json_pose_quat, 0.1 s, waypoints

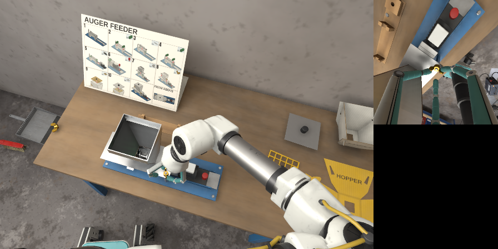R 317 -294 112, 2 28 -96, -98 20 4, 29, tips 0 -19 199, 22 9 200, -17 10 199. Base. Camera 72 -327 933, 46 -6 -89, -5 -100 4
{"arm": {"position": [0.317, -0.294, 0.112], "rotation": [0.097, -0.622, 0.770, 0.103], "gripper": 0.029, "thumb": [0.000, -0.019, 0.199], "index": [0.022, 0.009, 0.200], "middle": [-0.017, 0.010, 0.199]}, "base": [0.000, 0.000, 0.000]}

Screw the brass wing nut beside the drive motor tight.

{"arm": {"position": [0.316, -0.297, 0.111], "rotation": [0.096, -0.619, 0.772, 0.105], "thumb": [0.000, -0.029, 0.201], "index": [-0.006, 0.013, 0.192]}}
